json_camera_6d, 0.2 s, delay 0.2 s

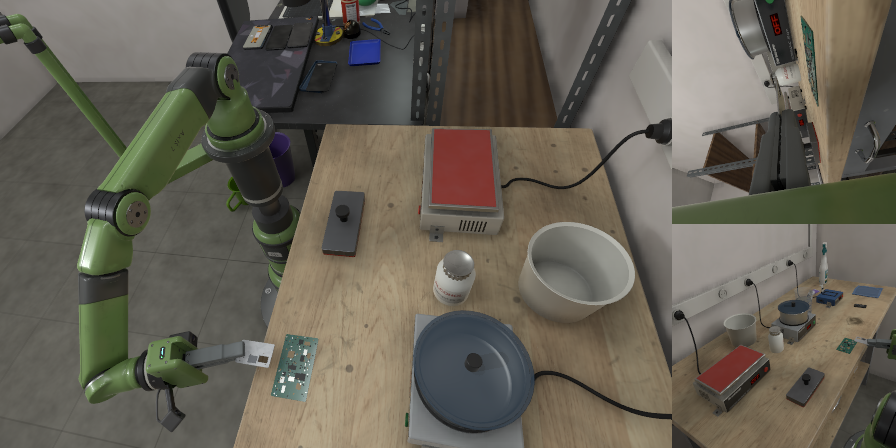R -138 199 588, 98 -21 0, 12 58 81, 0. Camera 616, -12 -58 -80
{"arm": {"position": [-0.138, 0.199, 0.588], "rotation": [0.167, 0.789, -0.591, 0.124, 0.578, 0.807], "gripper": 0.000}}

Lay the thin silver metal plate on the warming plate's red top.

{"arm": {"position": [-0.109, 0.133, 0.557], "rotation": [0.223, 0.776, -0.590, 0.122, 0.578, 0.807], "gripper": 0.000}}
